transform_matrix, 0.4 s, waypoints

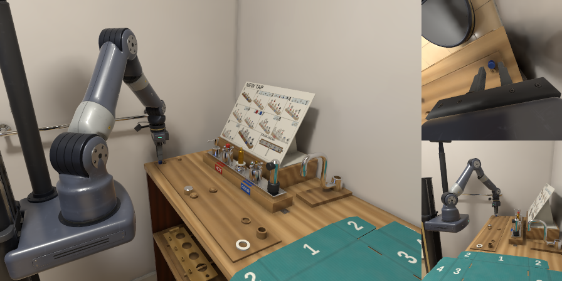R 380 342 46, 0 0 -100, 16 99 0, 30. Base. Camera 51 -730 510, 46 82 -34, 87 -49 -1
matrix: -0.986 0.165 0.003 0.380 0.165 0.986 -0.004 0.342 -0.003 -0.003 -1.000 0.046; gripper: 0.030
base: 0.000 0.000 0.000

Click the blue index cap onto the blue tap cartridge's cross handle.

matrix: -0.986 0.164 0.002 0.380 0.164 0.986 -0.002 0.341 -0.002 -0.002 -1.000 0.024
